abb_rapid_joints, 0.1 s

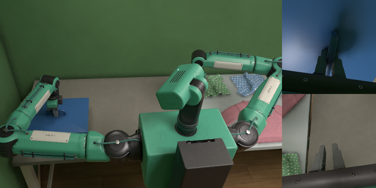R joints 115 46 -101 121 109 -88 54, 467 -173 203, 0 0 -100, -33 94 0, 15. L joints 115 84 -117 105 91 -87 -72, 486 541 88, 1 0 -100, 100 -2 1, 11. Torso joints 537. Base. Camera -585 292 1136, 74 -14 -66, -14 -99 5
T_ROB_R: MoveAbsJ [115.5,45.6,-100.7,120.5,108.9,-87.7,53.7], vmax, fine, tool0;
T_ROB_R: g_MoveTo 14.7;
T_ROB_L: MoveAbsJ [115.1,84.3,-116.9,104.7,91.5,-86.8,-71.6], vmax, fine, tool0;
T_ROB_L: g_MoveTo 11.2;
Set_torso [536.6];
Set_base [0.0,0.0,0.0];

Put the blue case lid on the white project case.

T_ROB_R: MoveAbsJ [115.5,45.6,-100.7,120.7,108.9,-87.7,53.8], vmax, fine, tool0;
T_ROB_L: MoveAbsJ [115.1,84.3,-116.7,104.5,91.7,-87.1,-71.8], vmax, fine, tool0;
T_ROB_L: g_MoveTo 0.0;
